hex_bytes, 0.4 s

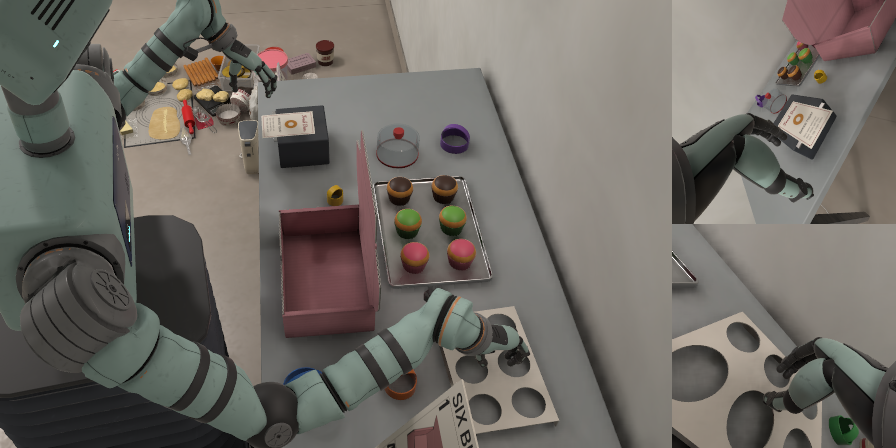R 250 1017 598, 7 100 2, 99 -7 16, 30, tips 13 18 105, 17 60 105, 4 61 105. L -202 931 1224, 0 100 0, -98 0 22, 65, tips 13 -1 105, 18 -78 105, 4 -78 105. Base. Camera 1880, -1 75 66, 100 2 0

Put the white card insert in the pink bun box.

7FF7EE8CB800800800A2C800800800800800800800800800800800800800800800318800800800800800800800800800800800800
